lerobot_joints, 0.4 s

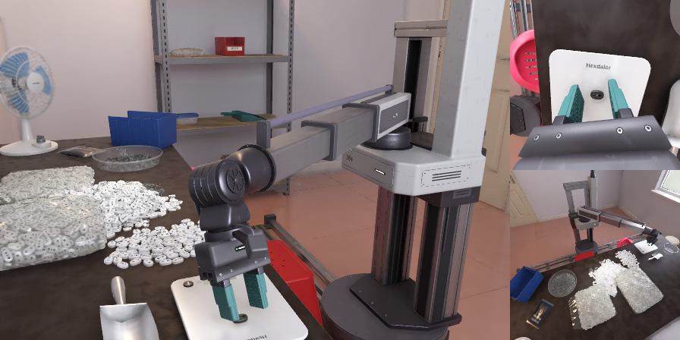R joints -36 228 224 20 -82 -71, 720 568 770, -10 36 -93, 96 27 0, 42. Torso joints 470. Base. Camera 902 1098 1150, -34 -90 -29, -94 35 0
{"j1.pos": -36.2, "j2.pos": 228.1, "j3.pos": 224.0, "j4.pos": 20.3, "j5.pos": -82.4, "j6.pos": -71.0, "grip.pos": 44, "t1.pos": 470.2, "forward.pos": 0.0, "left.pos": 0.0, "turn_left.pos": 0.0}

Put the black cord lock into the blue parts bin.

{"j1.pos": -35.9, "j2.pos": 230.8, "j3.pos": 226.7, "j4.pos": 21.1, "j5.pos": -84.8, "j6.pos": -77.4, "grip.pos": 44, "t1.pos": 470.2, "forward.pos": 0.0, "left.pos": 0.0, "turn_left.pos": 0.0}
